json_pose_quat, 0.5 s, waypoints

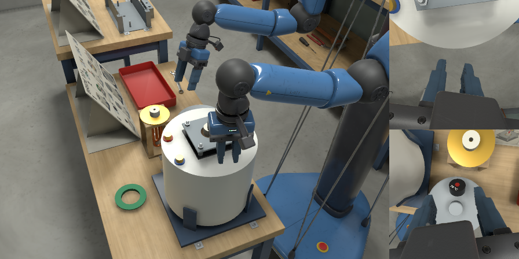R 464 -318 965, 37 10 -92, 15 -99 -5, 56. L 575 67 1040, -1 0 -100, -90 44 1, 24. Base. Camera 955 526 1691, -38 -61 -69, -85 52 1
{"right": {"position": [0.464, -0.318, 0.965], "rotation": [0.039, -0.978, -0.071, -0.190], "gripper": 0.056}, "left": {"position": [0.575, 0.067, 1.040], "rotation": [0.002, 0.527, -0.850, -0.003], "gripper": 0.024}, "base": [0.000, 0.000, 0.000]}

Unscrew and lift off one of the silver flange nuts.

{"right": {"position": [0.464, -0.321, 1.013], "rotation": [0.040, -0.951, -0.136, -0.274]}, "left": {"position": [0.586, -0.004, 1.034], "rotation": [0.002, 0.021, -1.000, 0.000]}}
